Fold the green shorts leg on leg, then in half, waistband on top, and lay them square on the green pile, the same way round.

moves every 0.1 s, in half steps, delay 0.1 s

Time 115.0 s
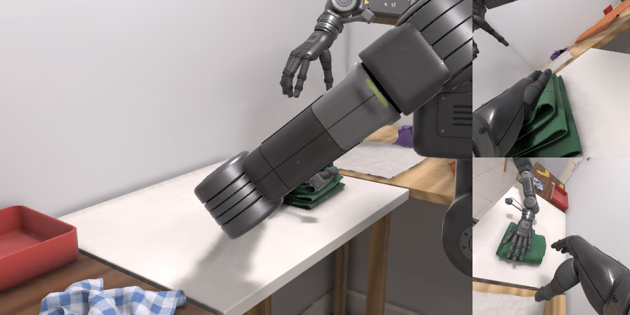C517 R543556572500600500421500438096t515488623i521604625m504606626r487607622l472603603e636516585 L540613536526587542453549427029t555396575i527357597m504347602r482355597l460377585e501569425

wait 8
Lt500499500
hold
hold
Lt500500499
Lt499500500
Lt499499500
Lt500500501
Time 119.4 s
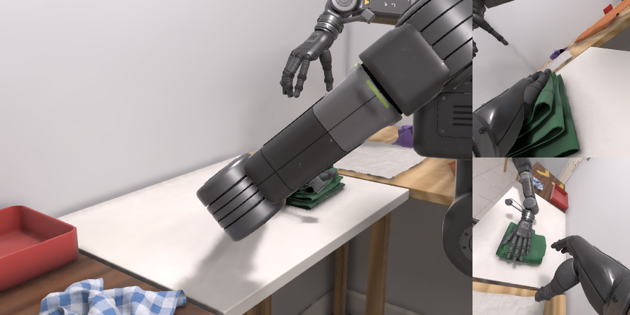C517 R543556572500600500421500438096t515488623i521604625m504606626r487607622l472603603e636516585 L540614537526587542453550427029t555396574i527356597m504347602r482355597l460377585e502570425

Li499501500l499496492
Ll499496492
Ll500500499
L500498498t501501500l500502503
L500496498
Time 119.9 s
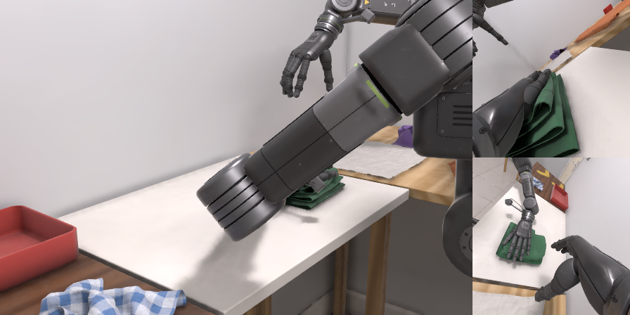C517 R543556572500600500421500438096t515488623i521604625m504606626r487607622l472603603e636516585 L540614537526587542453549427029t554396574i526357597m504347602r482355597l460374581e502570425

L502494496i501500500
L502488496t501500501
L500482498
L500476498
L500474498
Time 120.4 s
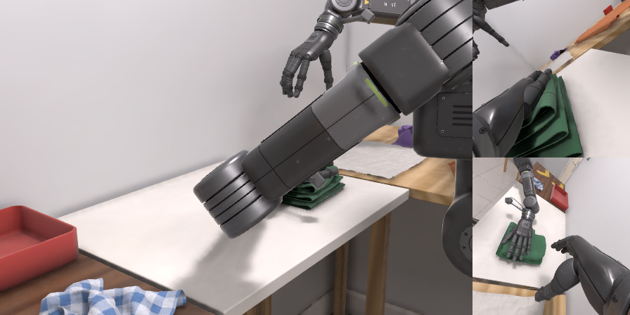C517 R543556572500600499421500438096t515488623i521604625m504606626r487607622l472603603e636516585 L540612536526587542453549427030t556397575i527357597m504347602r482355597l460375583e500569425

L500472498
L500466498t500500499
L498462496
L498462496498500500500
L497456494494496501500e469454506
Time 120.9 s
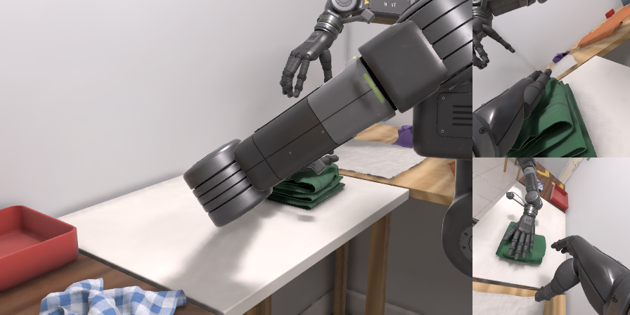C517 R543556572500600499421500438096t515488623i521604625m504606626r487607622l472603603e636516585 L540604536526587542453549427029t556396574i527357597m504347602r482355597l460375583e497564425

L493450489489492505500e463438506
L484446482487490507500e464436500
L479442475487490507500
L474438467485490506500
L470436462485490506500
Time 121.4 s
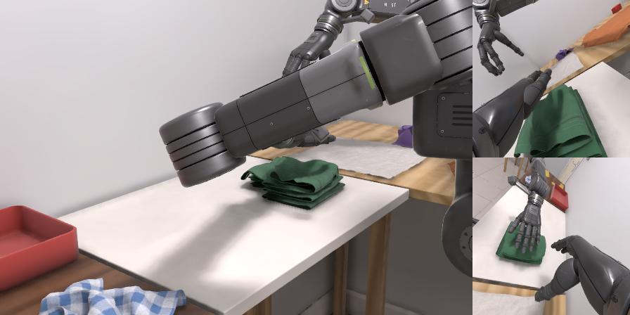C517 R543556572500600499421500438096t515488623i521604625m504606626r487607622l472603603e636516585 L536591533519592535456540420030t556396574i527357597m504347602r482355597l460375583e488550424

L466438462485490506500
L466442462485490506500
L468446464485490506500
L472452467485490506500
L471456468483490504500
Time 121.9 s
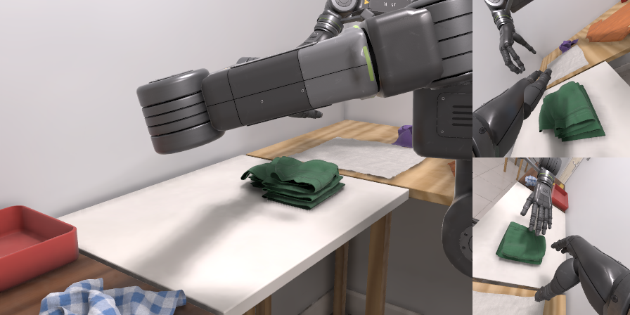C517 R543556572500600499421500438096t515488623i521604625m504606626r487607622l472603603e636516585 L527575523510597524462526411030t556396574i527357597m504347602r482355597l460375583e483537418

L473460469483490504500e489450489
L473462469485488504500
L475466471487490505500
L477470471487492505500
L475472473487492505500
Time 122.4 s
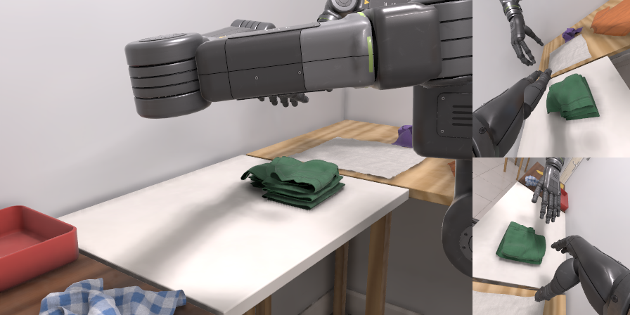C517 R543556572500600499421500438096t515488623i521604625m504606626r487607622l472603603e636516585 L519565514504599511471512405030t556396574i527357597m504347602r482355597l460375583e480526414

L478476477490492503500
L480480480492492503500
L484484480492494503500
L488486482494496501500
L493492489496498502500
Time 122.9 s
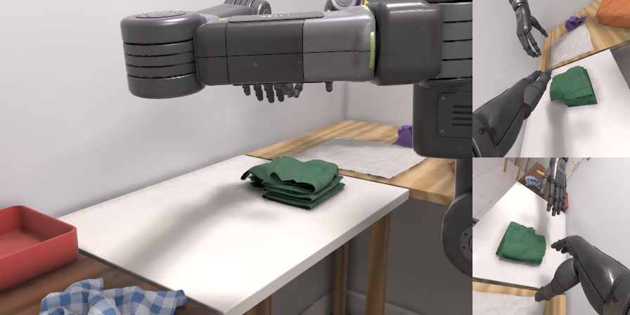C517 R543556572500600499421500438096t515488623i521604625m504606626r487607622l472603603e636516585 L513560508501600502477502403030t556396574i527357597m504347602r482355597l460375583e479519411

hold
L500498498500500500500
hold
hold
hold
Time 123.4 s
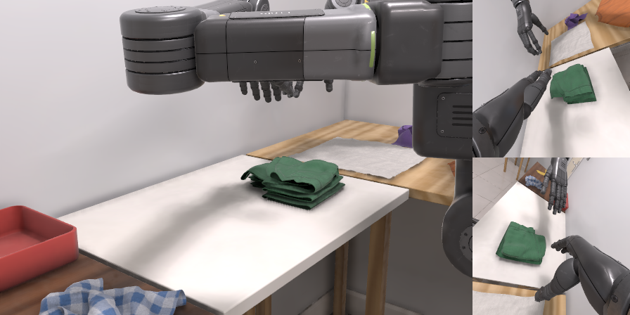C517 R543556572500600499421500438096t515488623i521604625m504606626r487607622l472603603e636516585 L512559507500600500478500402030t556396574i527357597m504347602r482355597l460375583e479518411

hold
hold
hold
hold
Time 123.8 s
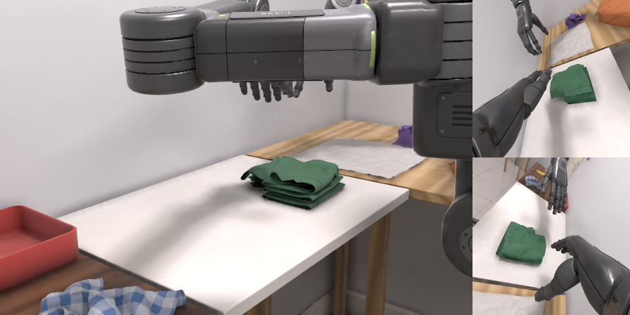C517 R543556572500600499421500438096t515488623i521604625m504606626r487607622l472603603e636516585 L512559507500600500478500402030t556396574i527357597m504347602r482355597l460375583e479518411

hold
hold
hold
hold
hold
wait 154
done
